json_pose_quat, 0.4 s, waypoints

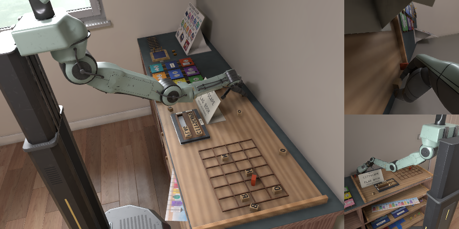R 834 331 876, 64 9 -77, -13 99 0, 21, tips 20 28 149, 20 84 150, 8 53 89, -13 48 79. Base. Camera 280 -1024 1802, 9 81 -58, 98 -19 -12
{"arm": {"position": [0.834, 0.331, 0.876], "rotation": [0.342, -0.062, 0.937, 0.024], "gripper": 0.021, "thumb": [0.020, 0.028, 0.149], "index": [0.020, 0.084, 0.150], "middle": [0.008, 0.053, 0.089], "ring": [-0.013, 0.048, 0.079]}, "base": [0.000, 0.000, 0.000]}

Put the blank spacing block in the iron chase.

{"arm": {"rotation": [0.341, -0.065, 0.938, 0.024], "gripper": 0.013, "thumb": [0.019, 0.034, 0.149], "index": [0.020, 0.079, 0.150], "ring": [-0.014, 0.049, 0.079]}}
